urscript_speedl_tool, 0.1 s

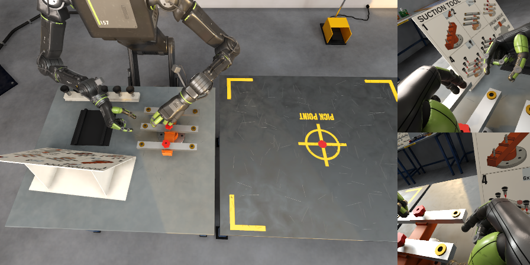R -307 853 480, 84 54 -7, -9 1 -100, 30, tips 15 16 124, 15 78 125, 6 44 74, -10 40 66, -21 39 60. L -169 809 483, -40 91 11, 65 20 73, 81, tips 15 1 124, 24 -96 126, 6 -94 125, -10 -40 66, -21 -39 59. Base. Camera 965, -2 89 45, 100 3 0

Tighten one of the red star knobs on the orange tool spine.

speedl(in_tool([0.000, 0.000, 0.000, 0.00, 0.00, 0.00]), a=5) # right
rq_move(175) # right
set_thumb([0.000, 0.000, 0.000]) # right
set_index([0.000, 0.000, 0.000]) # right
set_middle([0.000, 0.000, 0.000]) # right
set_ring([0.000, 0.000, 0.000]) # right
set_little([0.000, 0.000, 0.000]) # right
speedl(in_tool([0.026, 0.034, 0.003, -0.22, -0.07, 0.68]), a=5) # left
rq_move(60) # left
set_thumb([0.000, 0.059, -0.011]) # left
set_index([0.001, -0.035, -0.008]) # left
set_middle([0.000, -0.047, 0.000]) # left
set_ring([0.000, 0.000, 0.010]) # left
set_little([0.010, 0.000, 0.010]) # left
set_base([0.000, 0.000, 0.00])
